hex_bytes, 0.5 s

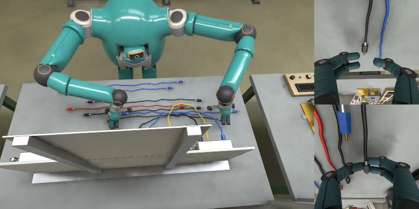R -215 907 338, -32 94 -11, 30 -1 -95, 8, tips 0 -14 129, 12 9 130, -12 14 131. L 389 879 364, 34 94 -3, 8 0 100, 27, tips 0 23 129, 12 -22 131, -12 -21 130. Base. Camera 931, 3 90 44, 100 -3 0

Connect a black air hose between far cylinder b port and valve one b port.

800800800800800800FFF8008008008008008008008008008B77C4A158448008B5C95800800800800800800800800800800800800
